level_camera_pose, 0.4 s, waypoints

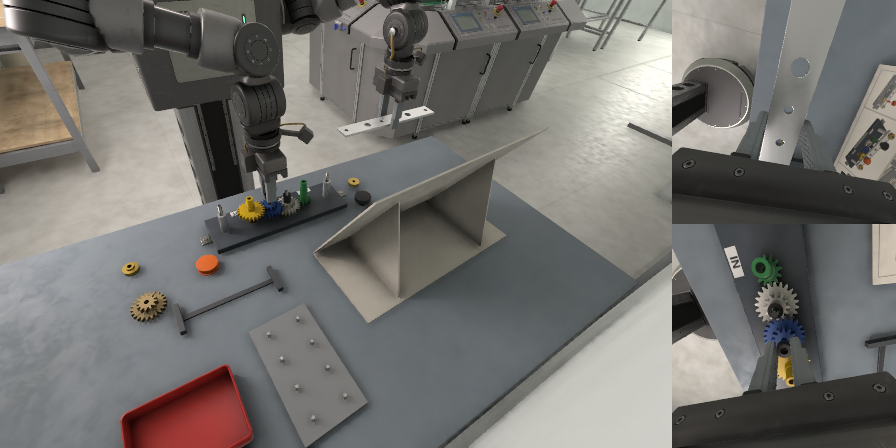R -117 472 549, 0 100 0, 51 0 -86, 17. L 160 404 779, 0 100 0, 52 0 -86, 39. Base. Camera 1401, 5 71 70, 100 -6 0
R471618387500600500551500414017 L540601445500600500552500414039 B500500500

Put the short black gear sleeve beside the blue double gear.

R471621387501600500552500415008 L540601445500600500552500415029
